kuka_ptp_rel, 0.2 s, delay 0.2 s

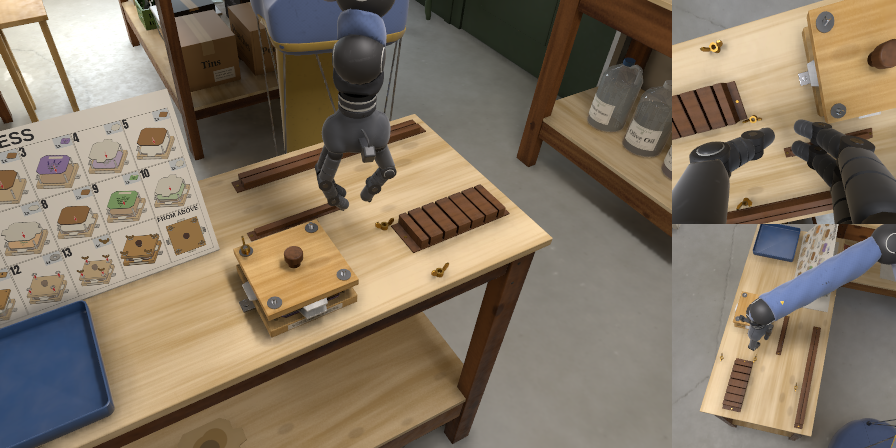R joints 121 21 -127 92 -65 27 -111, 840 -123 965, 0 -1 -100, -3 -100 1, 23, tips 0 -24 177, 15 22 178, -15 21 178. Torso joints 603. Base. Camera 1572 -300 1626, -70 14 -70, 20 98 0

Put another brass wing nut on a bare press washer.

PTP_REL {A1 -1.55, A2 -0.49, A3 0.81, A4 -0.12, A5 0.35, A6 -1.30, A7 -12.58}
GRIP(23.2)
